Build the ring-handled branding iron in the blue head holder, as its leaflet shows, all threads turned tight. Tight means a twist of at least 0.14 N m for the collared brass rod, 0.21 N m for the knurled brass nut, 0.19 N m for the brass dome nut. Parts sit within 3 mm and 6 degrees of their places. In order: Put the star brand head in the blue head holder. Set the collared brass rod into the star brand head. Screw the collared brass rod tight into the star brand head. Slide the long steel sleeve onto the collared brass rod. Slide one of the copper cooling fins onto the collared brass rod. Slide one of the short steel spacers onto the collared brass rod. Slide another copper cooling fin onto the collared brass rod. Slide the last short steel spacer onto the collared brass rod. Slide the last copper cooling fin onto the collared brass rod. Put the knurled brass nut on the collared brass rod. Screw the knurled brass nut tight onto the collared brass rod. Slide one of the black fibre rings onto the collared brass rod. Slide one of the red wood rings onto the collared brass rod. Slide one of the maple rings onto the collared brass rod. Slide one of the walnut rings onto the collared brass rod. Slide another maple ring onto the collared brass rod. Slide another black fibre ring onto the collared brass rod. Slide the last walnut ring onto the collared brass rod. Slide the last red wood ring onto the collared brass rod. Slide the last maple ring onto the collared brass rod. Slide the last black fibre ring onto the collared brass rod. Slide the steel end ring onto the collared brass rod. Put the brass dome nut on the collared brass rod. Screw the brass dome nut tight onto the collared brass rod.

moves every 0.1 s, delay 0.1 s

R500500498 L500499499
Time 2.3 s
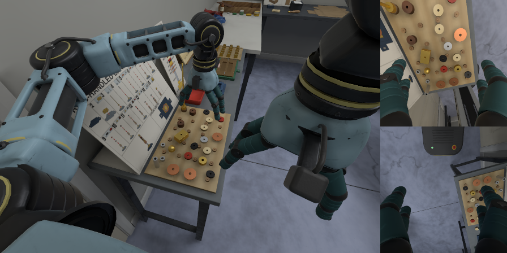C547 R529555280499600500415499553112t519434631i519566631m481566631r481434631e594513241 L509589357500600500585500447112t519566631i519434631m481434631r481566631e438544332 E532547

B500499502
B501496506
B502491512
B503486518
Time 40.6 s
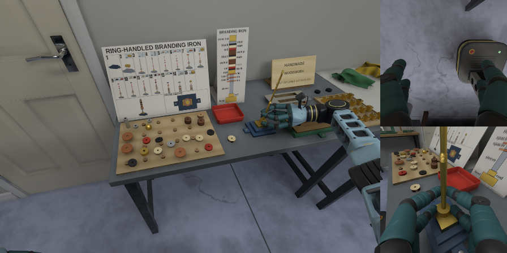C545 R574612376409531527528500596000t519492631i519508631m481517633r481482633e600581291 L399628260500600500598500520112t519566631i519434631m481434631r481566631e381553188 E488545

R499499496500532500500e543497437
R498499496497536497500e540485440
R497499496494537495500e535467454
R496498497493533493500
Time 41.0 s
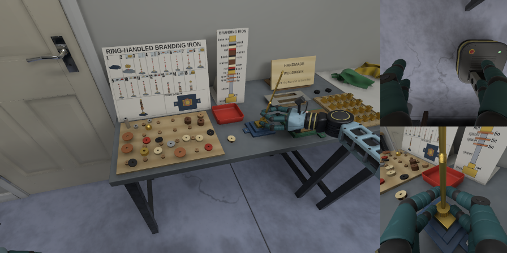C545 R574613377425534557560500580000t519492631i519508631m481517633r481482633e613582273 L399628261500600500598500520112t519566631i519434631m481434631r481566631e381553189 E488545

R495499498493528494500
R496500499493525494500
R498500499494520495500
R500500498496516497500
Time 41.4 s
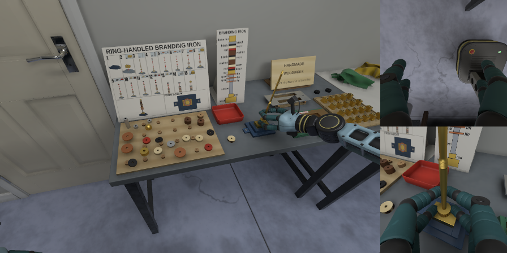C545 R573613377451545574583500555000t519493631i519508631m481518633r481483633e621565267 L399628261500600500598500520112t519566631i519434631m481434631r481566631e380553189 E488545

R500500498497512499500
R500500499497511500500
R500499499497511499500
R500499500498512499500
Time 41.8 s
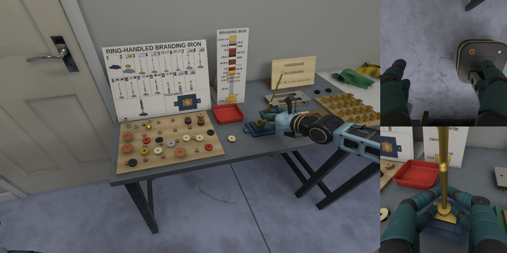C545 R573613377462549579590500543000t519493631i519508631m481519633r481483633e621559267 L399628261500600500598500520112t519566631i519434631m481434631r481566631e381553189 E488545

R500499500498513499500
R501499501497514498500e498506504
R501499501497513499500
hold
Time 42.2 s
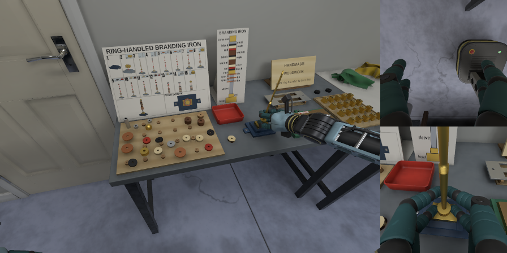C545 R573613377475552582596500529000t519493631i519508631m481518633r481483633e621560268 L399628261500600500598500520112t519566631i519434631m481434631r481566631e381553189 E488545

R501499500
hold
hold
hold
R500498499500509499500
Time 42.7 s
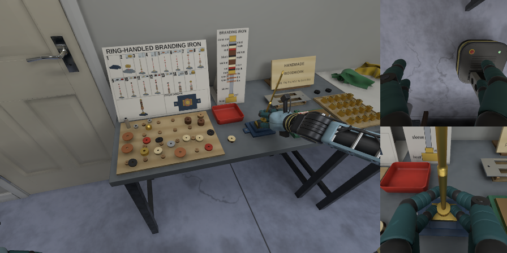C545 R573613377479553582597500524000t519493631i519508631m481518633r481482633e621561268 L399628261500600500598500520112t519566631i519434631m481434631r481566631e381553189 E488545

R500497499500519499500
R499497499500531499500
R498496499501540500500
R497495500501547500500e457579526
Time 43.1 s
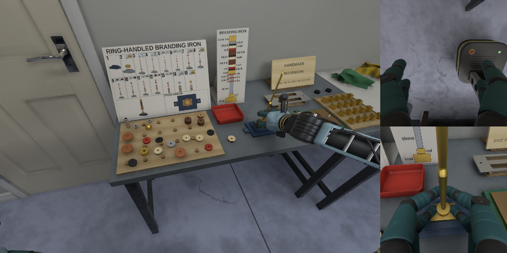C545 R573613377494554584600499507000t519493631i519508631m481517633r481482633e619566270 L399628261500600500598500520112t519566631i519434631m481434631r481566631e381553189 E488545

R497495500501551500500e434589531
R497496499501553500500e413585534
R496497498500554500500e399568535
R496499498500554500500e393545536
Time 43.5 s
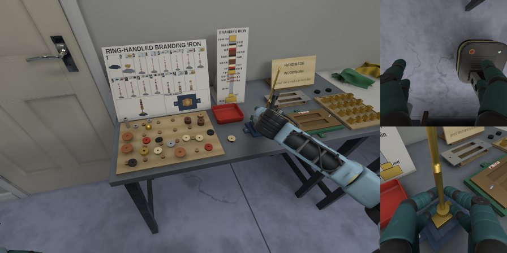C545 R574611378540553575588500453000t519493631i519508631m481517633r481481634e602593279 L399628260500600500598500520112t519566631i519434631m481434631r481566631e381553189 E488545

R495500498500553500500e393521536
R495501499499550499500e402499536
R495502499499546499500e415480535
R496501499499537499500e434472530
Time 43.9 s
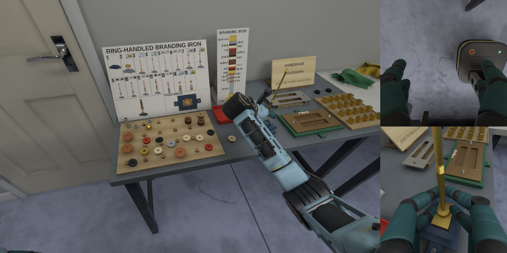C545 R576612377575554538544501410000t519493631i519508631m481517633r481482633e567604291 L399628260500600500598500520112t519566631i519434631m481434631r481566631e381553189 E488545

R497501499500527499500e443473521
R497501499500516499500
hold
hold
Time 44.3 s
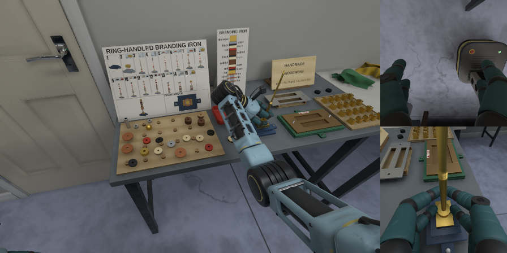C545 R575612376584553509510500401000t519493631i519508631m481518633r481482633e548596299 L399628260500600500598500520112t519566631i519434631m481434631r481566631e381553188 E488545

hold
hold
Rt500499500m500493498r500508498e494500499
R500501500499498501500t500499500m500498499r500503499
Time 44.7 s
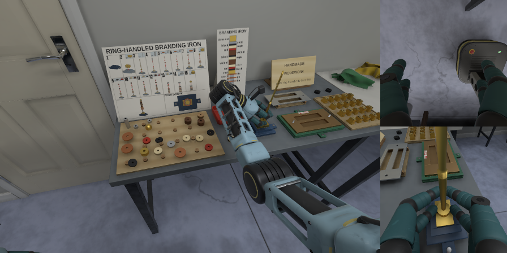C545 R574612376585553505506500400000t519493631i519508631m481518633r481482633e546595300 L399628260500600500598500520112t519566631i519434631m481434631r481566631e381553188 E488545

R499500500i500501500m500501500r500499500
R499499500500495501500t500497500i500504500m500503500r500497500e493505494
R499498499500485500500t500495500i500506500m500505499r500495499e491520480
R501497498500473500500t500485500i500515500m500512498r500489498
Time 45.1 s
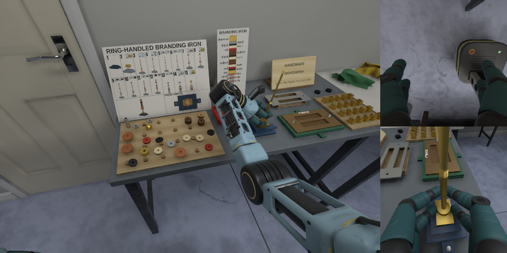C545 R574612376584553507509500400001t519491631i519509631m481520633r481481634e544595299 L399628260500600500598500520112t519566631i519434631m481434631r481566631e381553188 E488545

R502497497500456500500m500508498r500494498
R503497496501443500500t500490500i500510500m500502498r500498498
R504497496501434500500m500497499
R504497496502430499500e559534437
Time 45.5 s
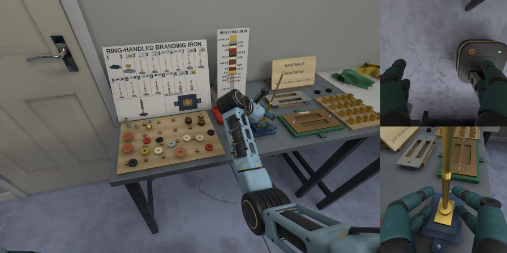C545 R574612377572555541550500413029t519477631i519522631m481528631r481474632e547609284 L399628260500600500598500520112t519566631i519434631m481434631r481566631e381553188 E488545

R504496497503428499500r500501500e577518447
R502496498503427499500e590501459
R501496498502427500500
R502496498502427501500
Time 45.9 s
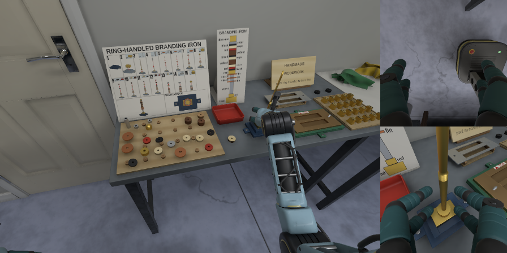C545 R574612377520555581597500477033t519475631i519524631m481525631r481475631e569618266 L399628261500600500598500520112t519566631i519434631m481434631r481566631e381553189 E488545

R503495498502427502500
R505494499502428503500e550455538
R506493501502430503500e526452560
R504494502502434504500e507444575
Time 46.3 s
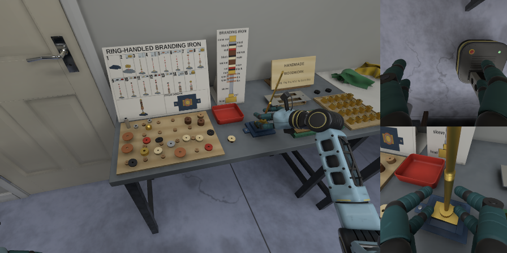C545 R572613377460556573588499548033t519475631i519524631m481525631r481475631e594606268 L399628261500600500598500520112t519566631i519434631m481434631r481566631e381553189 E488545

R503495501502445504500e495442573
R503497499502458503500
R503497497501474501500
hold
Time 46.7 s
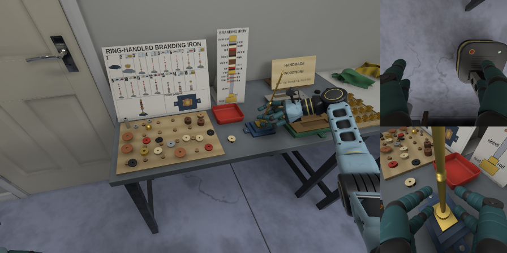C545 R572613377418553524528501596033t519475631i519524631m481525631r481475631e594589291 L399628260500600500598500520112t519566631i519434631m481434631r481566631e381553188 E488545

hold
hold
hold
hold
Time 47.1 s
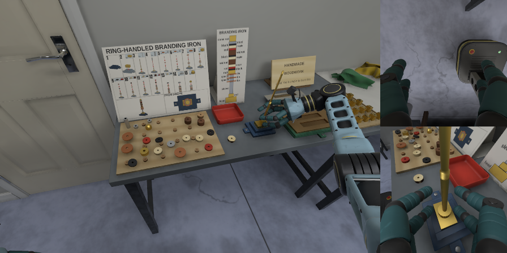C545 R573612376416553514517500598033t519475631i519524631m481525631r481475631e592583296 L399628260500600500598500520112t519566631i519434631m481434631r481566631e381553189 E488545

hold
Rt500503500i500497500m500493500r500507500
Rr500508500
Rt500503500m500492500r500508500
Rm500492499r500508499
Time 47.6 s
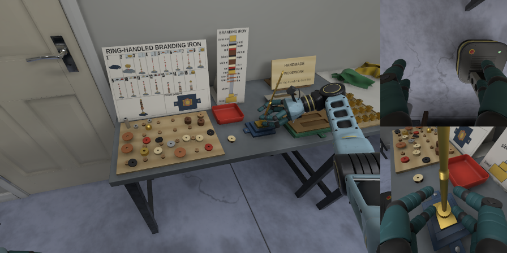C545 R573612376416553515518500598028t519478631i519522631m481520631r481481631e592583296 L399628260500600500598500520112t519566631i519434631m481434631r481566631e381553189 E488545

Rm500492500r500509499
hold
Rm500492499r500509498
Rm500490498r500510498
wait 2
R499499499500510500500
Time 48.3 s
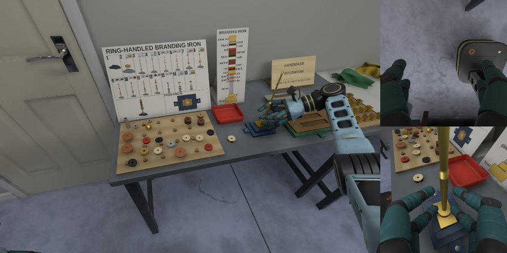C545 R573612376416553515518500598026t519479631i519521631m481518633r481483633e592583296 L399628260500600500598500520112t519566631i519434631m481434631r481566631e381553189 E488545

R499498499500521500500
R499498498500534500500
R499498497500544500500
R498498496500551501500
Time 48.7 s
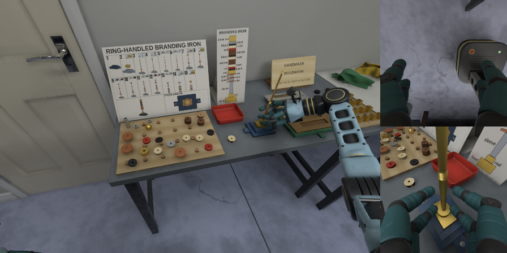C545 R573612377424554536543500591026t519479631i519521631m481518633r481483633e596591287 L399628260500600500598500520112t519566631i519434631m481434631r481566631e381553189 E488545

R498498496501555501500e503534436
R497498497502556501500e491531449
R497498497502556501500
R496498498503556501500
